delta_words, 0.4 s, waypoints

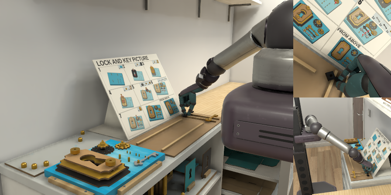R 175 324 1164, 0 100 0, -84 0 55, 0, tips 15 39 124, 16 55 126, 6 43 71, -10 40 63, -21 39 57. Base. Camera 346, 0 22 98, 100 0 0

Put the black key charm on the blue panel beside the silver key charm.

R left 4 up 20 near 10 tipaway 0t501512496i502489496m500500496r500500496l500501497 B500500500
